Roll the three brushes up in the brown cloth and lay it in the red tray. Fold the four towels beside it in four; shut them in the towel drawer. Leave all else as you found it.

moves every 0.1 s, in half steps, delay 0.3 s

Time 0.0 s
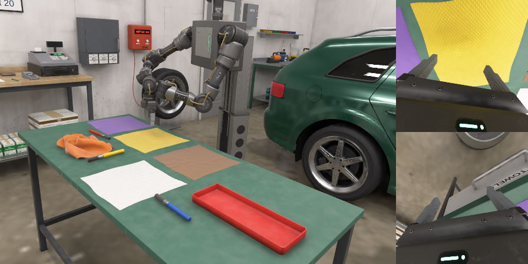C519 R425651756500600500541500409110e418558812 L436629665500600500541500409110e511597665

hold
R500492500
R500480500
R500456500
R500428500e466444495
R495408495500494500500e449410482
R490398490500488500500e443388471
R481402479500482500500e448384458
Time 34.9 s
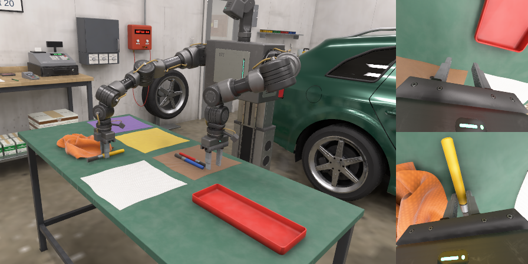C519 R397649585499600500572500430021e435555628 L520632531500600500427500431048e565534503

R504434501500498498500
R511438504500488500500
R521456504500476500500e472454531
R539476502500468500500e476460532
R555486500500464498500e479468527
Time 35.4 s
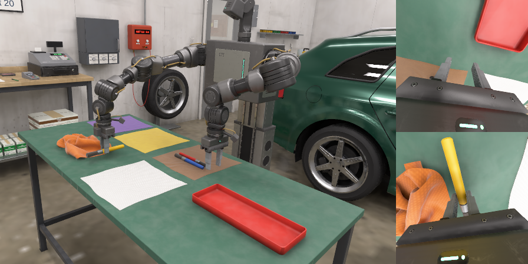C519 R397641585499600500572500431021e431549631 L520632531500600500427500431048e565534503

R574490500500462498500e481478527
R586490500500460500500
R594492500500462500500
R598496499502464500500
R598496497502466498500
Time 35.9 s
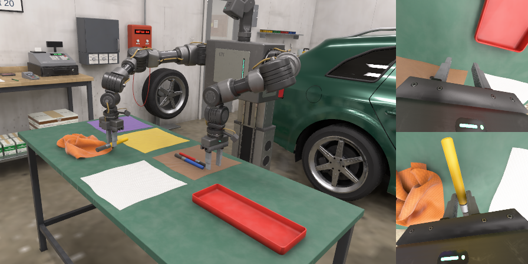C519 R409634585500600500589500454021e424539640 L520632531500600500427500431048e565533503

R600496497502468498500
R598496497500468500500
R598498497500468500500
R598498497500468500500
R598498499500466498500e519496465
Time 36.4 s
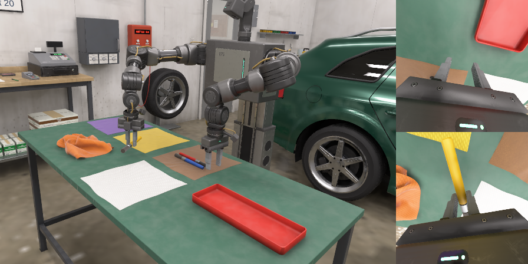C519 R430633585500600500598500479021e424538639 L520632531500600500427500431048e565533503

R598500499500464500500
R596500500502462500500
R598500497502462500500
R596502498500464500500
R598504499500464498500
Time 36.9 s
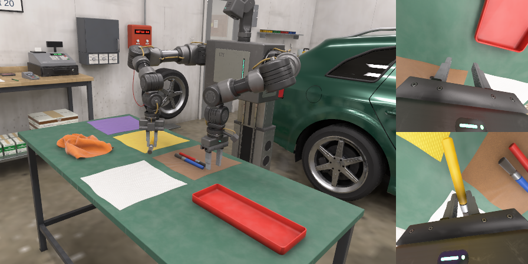C519 R454633584499600499600501507021e429538633 L520632531500600500427500431048e565534503

R598506499500464498500
R596510498500462500500e549506451
R592512499500462500500e556508447
R582516499500462500500e555508451
R569520497502462500500e547512461
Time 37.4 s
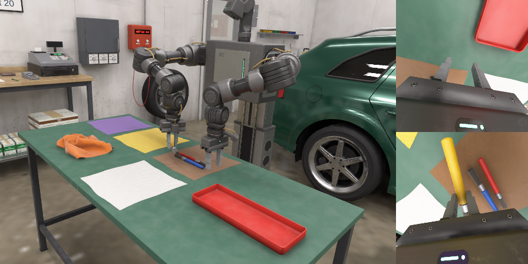C519 R479634584500600500592500540021e440540619 L520632531500600500427500431048e565534503

R546528496500468500500
R528536496500476500500
R512536497500486500500
R504530499
R500516500
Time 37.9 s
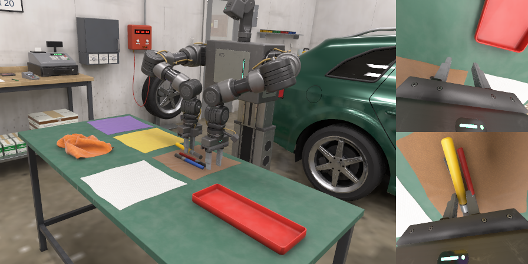C519 R496638583500600500577500564021e450542611 L520632531500600500427500431048e565534503

R500506500
hold
hold
R500502500
R500504500500500500510
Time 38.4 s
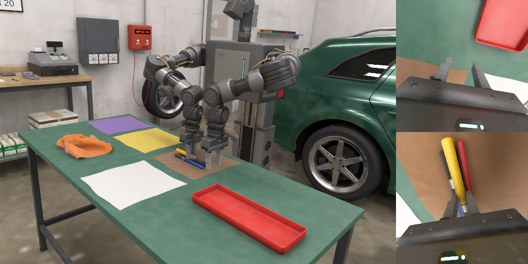C519 R497644582500600500572500569021e452547610 L520632531500600500427500431048e565534503

R500504502500500500507
hold
hold
hold
hold
R500498500
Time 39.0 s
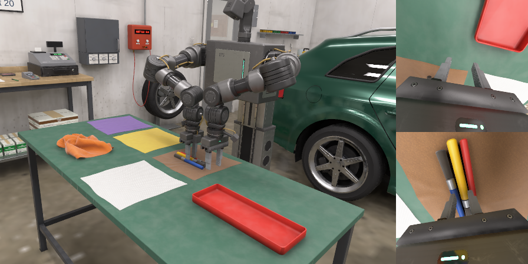C519 R497645583500600500572500569028e452547610 L520632531500600500427500431048e565534503

R498490500
R496480499500500500508
R484468499
R468462503500500500508
R443472502 L495500505
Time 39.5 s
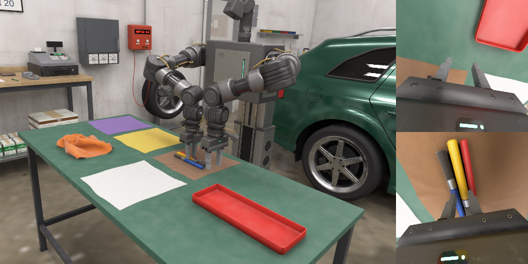C519 R497644583499600500573500569028e452547610 L520632531500600500427500431048e565534503

R423488502 L488502511
R413498503 L476506520
R409500503500500500503 L465508526500500500497
R415500502 L456510532e447506522
R423500502 L453512537e444508526
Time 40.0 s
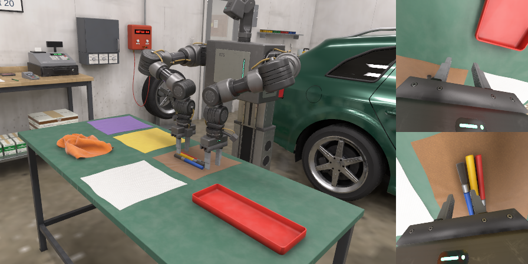C519 R483638583500600500573500569038e442541617 L518632533500600500427500431048e562534504

R445500502 L451512539e443510529
R464500502 L451512539500500500497e445514530
L452510535e451512529
L458510532e455512528
L470508523e468504521
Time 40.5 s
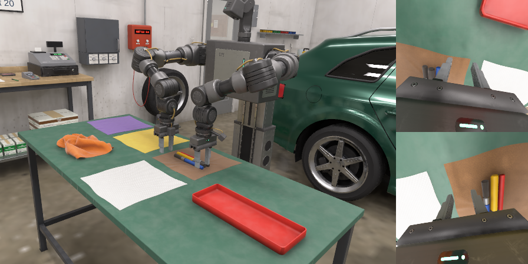C519 R467638584500600500573500569041e435539624 L508635541501600500428500431042e552536508

R500498500 L481504514e484504512
L491502506e491504506
Le497502503
hold
hold
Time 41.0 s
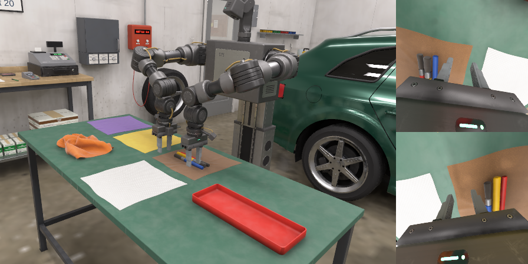C519 R466638584499600500573500569041e434539625 L500637547501600500427501431042e542539515

hold
hold
R500502500 L499502504
R500506500 L497506507
R502512502 L493512514
R502518502 L489518517
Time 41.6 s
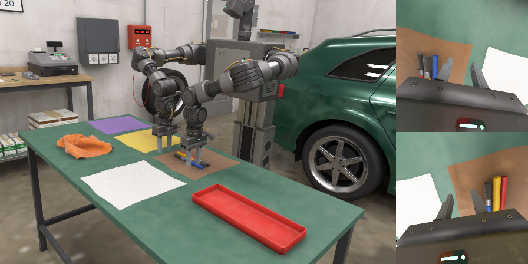C519 R466638584499600500573500569041e434539625 L500637547501600500427500431042e542538515

R502528502 L488526519
R502534500 L488530519
R502536500 L489534517
R502534500 L491536514
R500530500 L495536507
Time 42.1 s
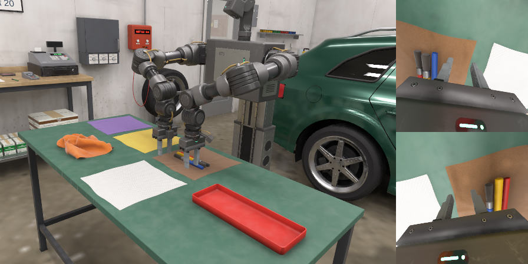C519 R466642584499600500573500569041e435541625 L498641550501600500427501431042e539541517

R500524500 L499534504
R500516500 L500524500
R500510500 L500516500
hold
hold
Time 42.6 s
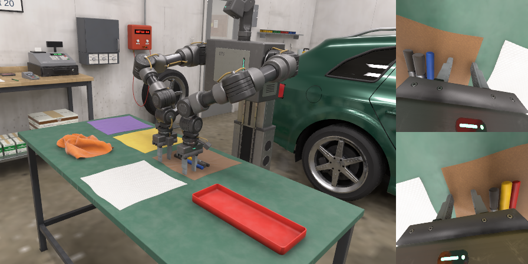C519 R466650583499600500573500569041e436548625 L496650553501600500427500431042e537549520

hold
R503506503500500500492 L502506502500500500490
R503504505500500500490 L505504503500500500490
R505504505 L505504505502500500490
R503504505500500500490 L505504505502500500490
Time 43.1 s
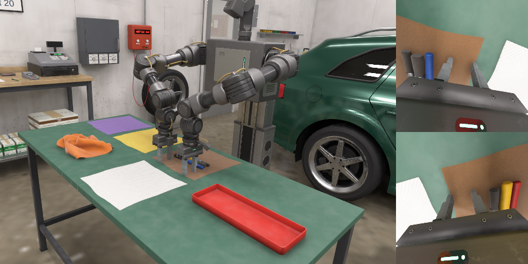C519 R466650584499600500573500569041e436548625 L496650553500600500427500431042e537549520

R506504507500500500490 L507504505500500500490
R506504507500500500496 L507504505500500498494
R506504507 L507504505
R505504505500500500493 L507504505500500498494
R506504507 L507504505500500500500
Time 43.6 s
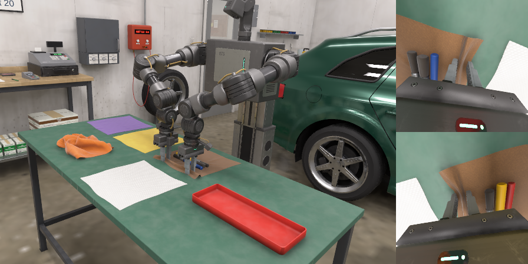C519 R468650585500600500572501569017e436548625 L497650554500600500428500431017e537549520

R506504507500500500495 L507504505500500500494
R506504509502500500495 L508504507502500500494
R506504507 L508504507
R505504505
L505504503
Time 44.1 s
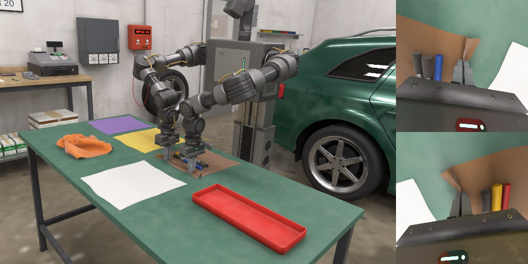C519 R469650586499600500572501569002e436548625 L499650555500600500428500431002e537550520

hold
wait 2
R502500502500500500500 L502500502
R502496502498500500500 L502496502498500500500
R503488503496500501500 L502488502498500502500
R503480503495500503500 L505478503497500505500
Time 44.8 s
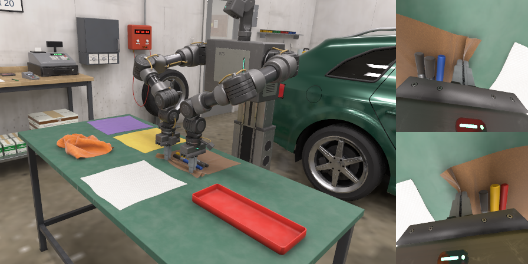C519 R470650587499600500573501569002e436548625 L499650556500600500428500431002e537550520

R508472507493500506500e495476503 L508470507496500509500e504476491
R510468510489500506500e493474504 L512468510494500511500
R513468514485500505500 L515470513495502513500
R516472517482500504500 L516474517496502517500
R518476519482498504500 L518476519498502517500
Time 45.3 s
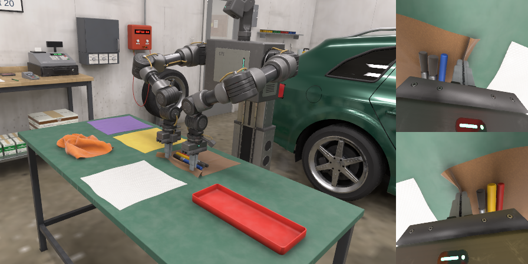C519 R470647587498600497572504569002e435546626 L500646556497600498428496431002e538547519

R521480520482498504500 L521480520498502519500
R523486522480498504500 L523484522496502519500
R525490523481498506500 L525490523496502521500
R524498524479498507500 L525496521494502522500
R523502522477496509500 L525502521493504524500
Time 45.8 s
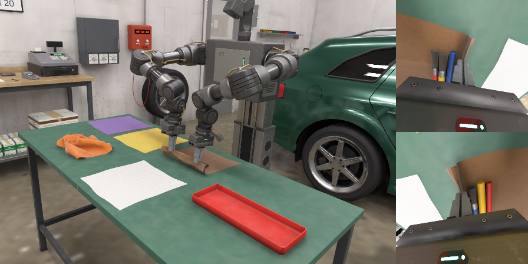C519 R475640592493598481571518568002e431543630 L505639561481598495428483433002e542544515

R521506522475496509500 L523506522491504524500
R524508524475496509500 L523508522491504524500
R522510524478496511500 L523510522491504523500
R522512524480498512500e564522437 L525512521490502521500e444526551
R519512521484498512500e594508412 L525514519489502517500e406504586
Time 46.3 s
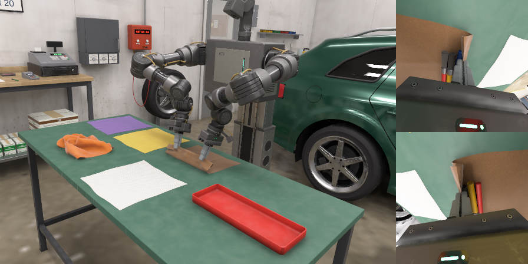C519 R481639597488592463568535564002e434549628 L510639566462592490432465436002e542551516

R516510515488498509500e610498405 L517510515490502512500e384488615
R510506510491500508500e605492420 L508506509493502508500e391480622
R503504505495500505500e588492442 L503502503495500505500e415480610
Re554494466 L500500500497498503500e449488575
R500502500 Le477496536
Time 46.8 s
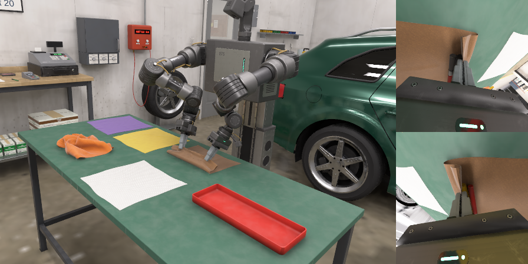C519 R485642601482585450563549560002e449552614 L515642571450585485436452440002e528553530

hold
hold
hold
hold
R498500500
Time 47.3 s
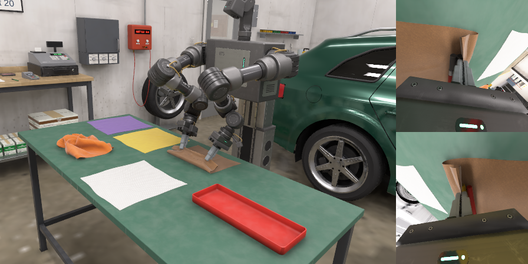C519 R486642602480583448562552559002e459551606 L516642571447583483438449441002e516551545

R495500497 L497500497 B498500500
R492500493 L494502491 B495500500
R490500490 L489500488 B492500500
R487498486 L489500486 B490500500
R482498483 L484498483 B489500500
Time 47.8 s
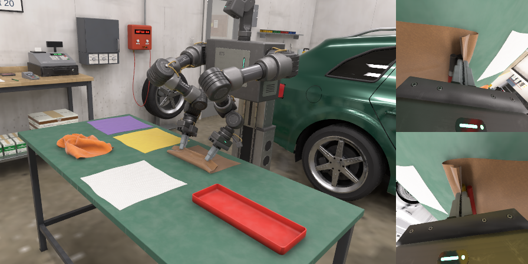C519 R486642602480583448562551559002e458551607 L516642571448583483438449441002e517551544

R478500482 L482498481 B487500500
R477500480 L477498478 B486500500
R477498480 L477498478 B485500500
R476498476 L476498476 B484500500
R476498476e462494543 L476498476 B484500500
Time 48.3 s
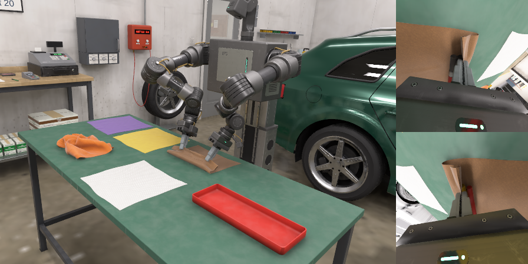C519 R486643602480583448562551559002e448551621 L516642571448583483438449441002e537553529

R475500479e471490535 L477498478 B485500500
R477498478e476492530 L479498478 B486500500
R477500480e480496529 L479500480 B487500500
R482498481 L482500481 B488500500
R484498485 L484500485 B490500500
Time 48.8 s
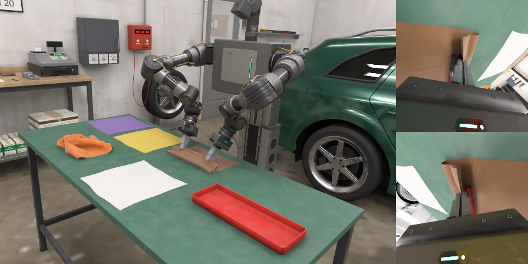C519 R486642602480583448562552559002e444550637 L516642571447583483438449441002e556554524

R487500488 L489498488 B492500500
R490500494 L492498491 B495500500
hold
R498500498
hold
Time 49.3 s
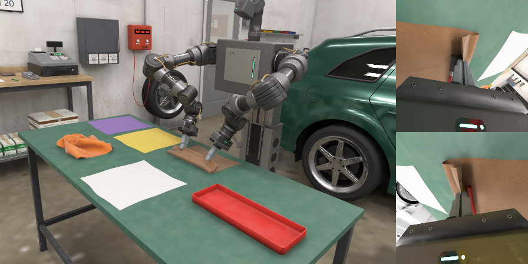C519 R486642602480583448562552559002e444549646 L516642571447583483438449441002e565554525

hold
hold
R503498503e498506502 L503498503
R506498507e499512504 L505498505
R511496512e502516502 L510498510
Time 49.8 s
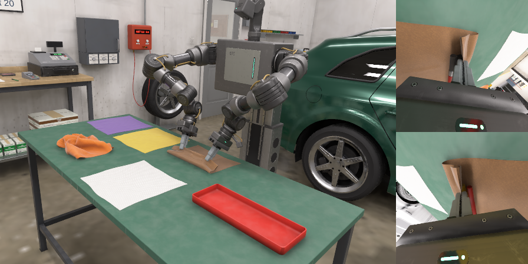C519 R486642602480583448562551559002e444549647 L516642571447583483438449441002e566553525

R516496517e507516496 L517498515
R521496520 L523500520
R521500522 L523500520
R521504522 L521504520
R518506519 L518506517
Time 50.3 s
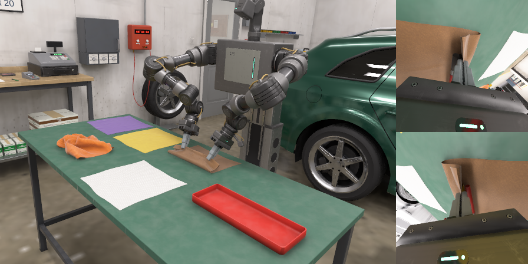C519 R488642604481583448562551559002e444551648 L518642573447583483438449441002e564554526

R515506513 L515508513
R510506510 L510504508
L505502505
hold
hold
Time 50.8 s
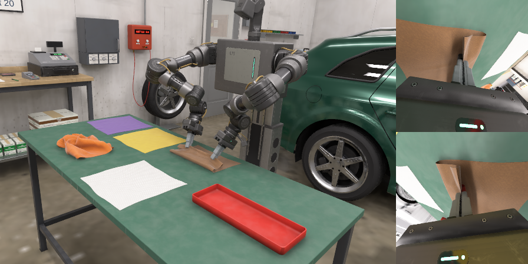C519 R493643609481583448562551559002e449554642 L523643578447583483438449441002e560556530

hold
L502502500
R500504502 L502504502
R503508505 L505508503
R506512507 L505510505
R505510505 L507510503
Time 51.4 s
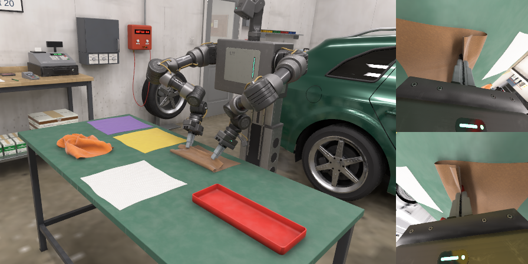C519 R493643609480583448562551559002e449555642 L523643578447583483438449441002e559556530

R503506503500500500520 L504506501500500500520
L502504502
hold
L500500502
hold
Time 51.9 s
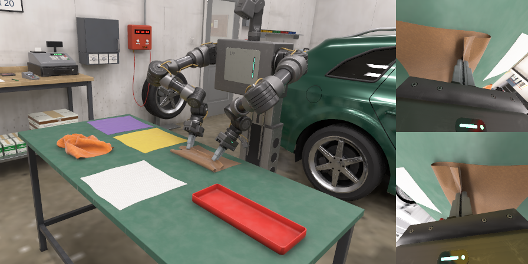C519 R494645610480583448562551559004e450557642 L524645579447583483438449441002e560559530

hold
R502500500
hold
hold
R502498502 L500496502
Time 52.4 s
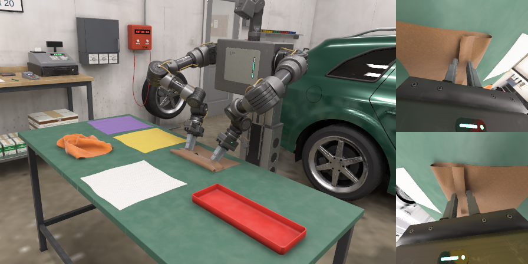C519 R494645610480583448562551559022e450557642 L524645579447583483438449441022e560559530

R505492503500500500504 L503492505502500500504
R514484507502500498500 L507486513
R518478508503500497516 L510478516503500497512
R516470509509500492500 L508470517507500492500
R510464506514500487514 L506464511513500485515
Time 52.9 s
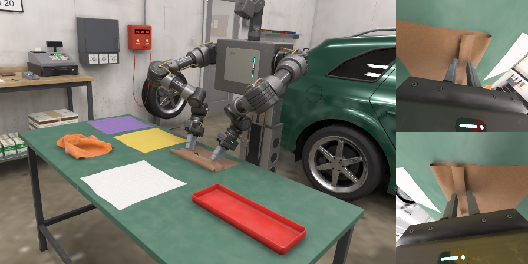C519 R495645610481583448562551559022e451557641 L524644579447583483438449441025e559558530

R500462500521502481500 L498462502518500478500
R494466493524500476515 L492464493521500475515
R489470486523500475500 L487470486525500474500
R484474483523500473508 L483474485525500474508
R484482481525500472500 L480482484527500476500
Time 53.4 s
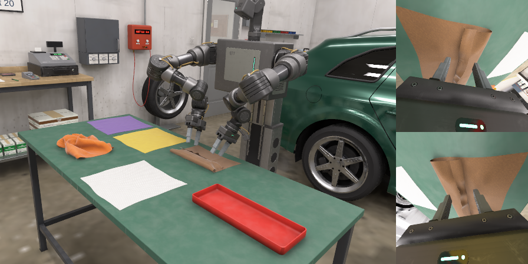C519 R497637612487589456566541563052e450548640 L526637582455589490434459437052e555549531

R482488481525500472506e475476536 L482488483525500474505e531474481
R482494481525500472500 L482494481525500474500e521480485
R479494480523500475503 L480494482525500474504e509486494
R482496481520500477500 L482496483522500479500e505494497
R484496485517500482500 L484498485519500482500e500496500
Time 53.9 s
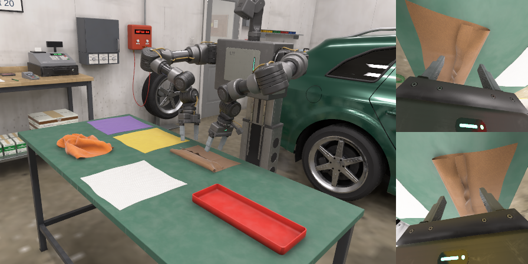C519 R494632608508596475572512568080e439540653 L522632579475596509428488432079e566540523

R490498490512500487500 L490498490512500487500e493494504
R492498493509500492500 L492498493509500492500
hold
hold
L500500500
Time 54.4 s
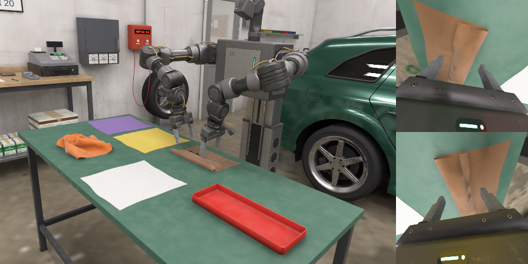C519 R490631604525596490572488568083e438538655 L517631574492596526428513432083e566537522

hold
hold
R502504500498500500500 L500504502498500502500
R504510499496500501503 L499510504
R507518496493500504500 L499520506497500507500
R511526496491500504500 L498528509494500511503
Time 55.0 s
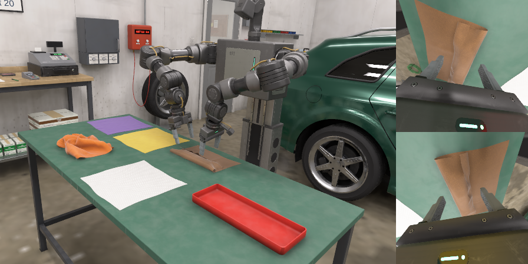C519 R489631604526596492572486568083e438538655 L517631574493596527428514432083e566537522

R513536495487500507500 L498536511493498514500
R511542496485500507500 L496540509493498516500
R507544496487500507500 L498544509495500513500
R504546499491500504500 L499546504496500509500
R502542500495500503500 L500542502
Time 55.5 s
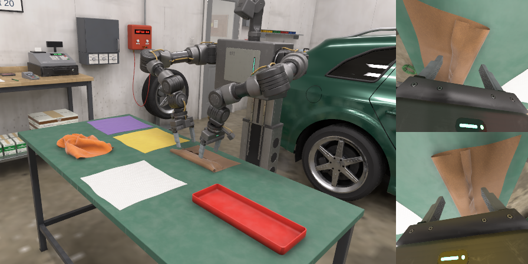C519 R492638602522596483572495569086e439545655 L517638576484596523428505431086e567544522

R500536500 L500536500498500502500
R500526500 L500524500
R500516500500500500496 L500516500500500502496
R500508500 L500508500
R498502498 L498504498500500500496
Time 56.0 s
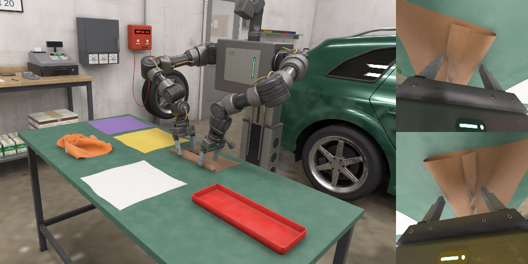C519 R492647602520596479572500569086e440553656 L516648577480596521427500431086e568552523

R495500497500500500496 L495500497
R492500493 L494500493500500500496
R492500491500500500496 L492500491
R492500491 L492500491500500500496
R494498493500500500496e499490496 L492498493
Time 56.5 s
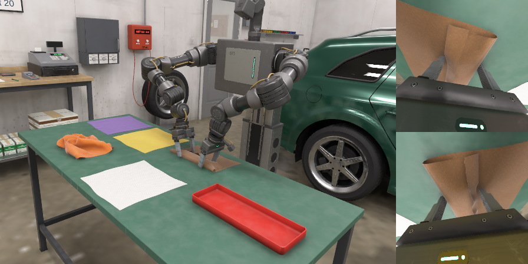C519 R492649602520596479572500569078e440554656 L516649576480596521427500431074e568553523

R492498493 L492498493500500500496e494492501
R492500493500500500496 L492500493
R492500493 L492500493500500500496
R492500493500500500496 L492500493
R492500493 L492498493500500500496
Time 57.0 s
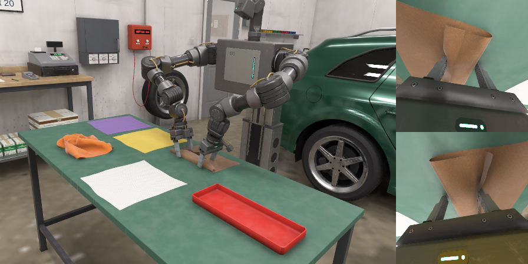C519 R490649600520596479572500569066e440552655 L514649574480596521427500431066e568551524

R495500495500500500496
L500500498500500500496
R500500500498500500496 L500502498
hold
hold
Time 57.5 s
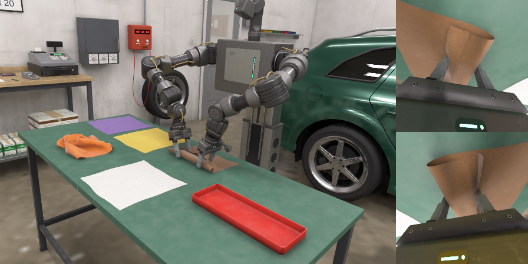C519 R488649599520596479572500569059e440552655 L512648573480596521427500431059e567551524

hold
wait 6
R500500498498500502490 L500502498497498503490
R498498498497500505500 L500500498495498503500
R497496497493500508500 L497498497491500508500
R495496495488500511490 L495498497488500511490
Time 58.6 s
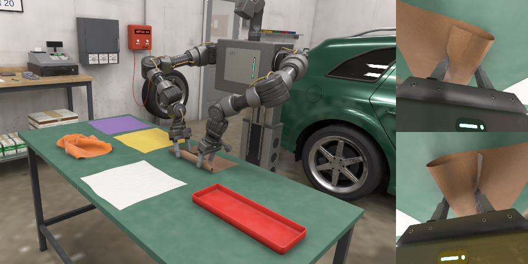C519 R488648599520596478572500569058e440552655 L512648573480596522427500432059e568551524

R495492495486500513490 L495494495487500515490
R497492497486500513490 L497492497487500515490
R497492497490500510490 L497494497490500510490
R498496498493500508490 L498496498493500506490
R498498498495500505490 L498498500497500503469
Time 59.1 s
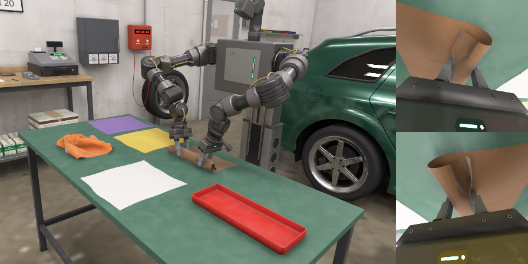C519 R487648598514595472572510569041e439552656 L512648573473595515428490432041e568551523

R500500500498500502490 L498498500498500502500
R500500500500500500490 L500498500
R502500500500500500490
R502500500500500500490
R500500502500498500490
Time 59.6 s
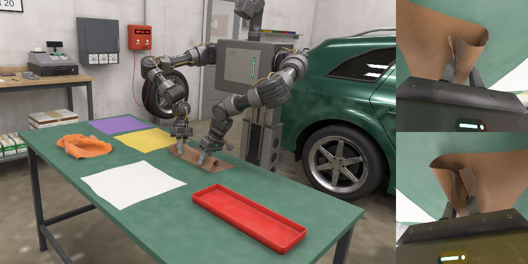C519 R487647597508594467571517568022e439552656 L511647572468594510428483432023e569552523

R500500502500498500490
hold
hold
R500500500
L500500500
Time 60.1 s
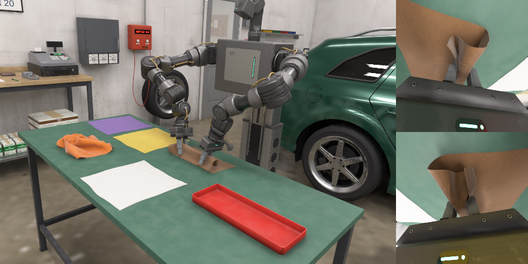C519 R487647597508594467572517568022e439552657 L511647572468594510429483432022e569552523

R500500500498498502500 L500500500498502502500
R500500500495498507500 L500500500495502505500
R502498502488498513500 L502498502490502510500
R502498502485498516500 L502498502485502516500
R502498502483498518500 L503498503483502518500
R502498502483498518500 L502498502481502518500
